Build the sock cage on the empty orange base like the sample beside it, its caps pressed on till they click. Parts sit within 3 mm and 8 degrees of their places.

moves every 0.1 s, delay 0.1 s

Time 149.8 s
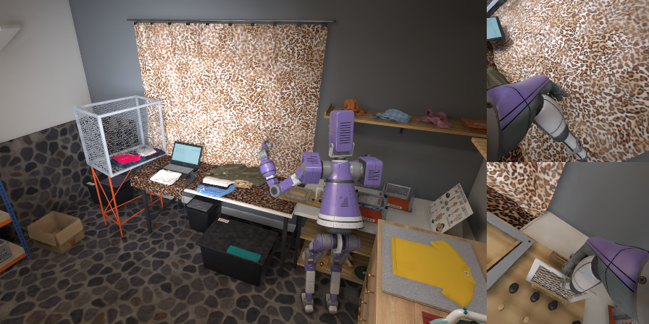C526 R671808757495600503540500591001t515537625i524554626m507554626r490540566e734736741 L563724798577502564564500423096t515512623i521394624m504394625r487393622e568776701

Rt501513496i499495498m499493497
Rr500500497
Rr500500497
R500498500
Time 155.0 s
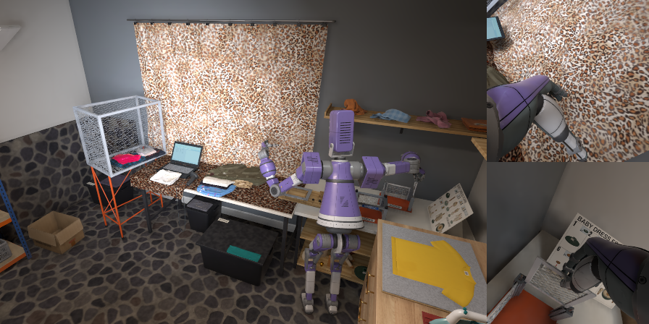C526 R843776745505600503591496459000t515539625i523554625m507553626r490543556e786717685 L563724798577502564564500423096t515512623i521394624m504394625r487393622e568776701

R500503500
R500505500
R500506500
R500506500499501499500
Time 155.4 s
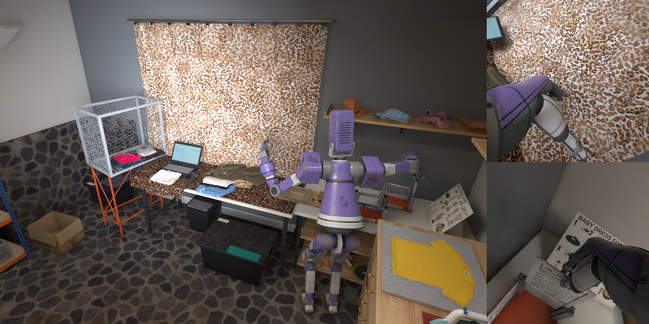C526 R843778745505600503591496459000t515539625i524554626m507553626r490543556e786717686 L563724798577502564564500423096t515512623i521394624m504394625r487393622e568776701

R500505500
R500505500500500500500
R500506500
R500505500
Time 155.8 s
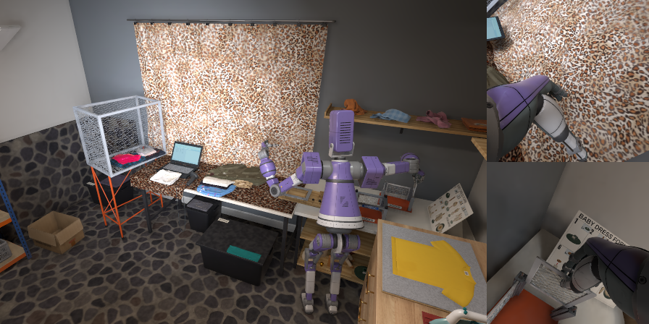C526 R843781745506600502591496458000t515539625i524554626m507553626r490543556e785717687 L563724798577502564564500423096t515512623i521394624m504394625r487393622e568776701

hold
hold
R500512500
R500524500
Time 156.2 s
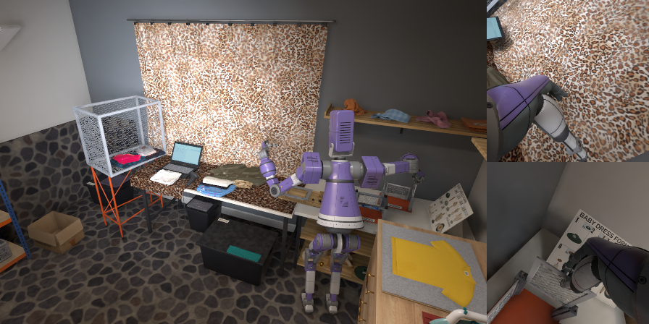C526 R843784745506600502591496458000t515539625i524554626m507553626r490543556e785718688 L563724798577502564564500423096t515512623i521394624m504394625r487393622e568776701

R500531500
R500532500
R500533500
R500533499
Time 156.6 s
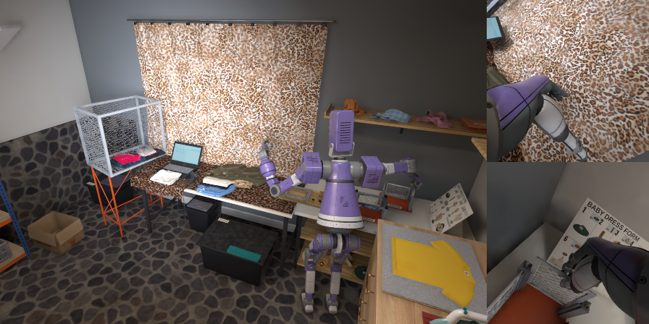C526 R843798745506600502591496458000t515539625i524554626m507553626r490543556e784722692 L563724798577502564564500423096t515512623i521394624m504394625r487393622e568776701

R499528500
R499521500
R500512499
R500504500
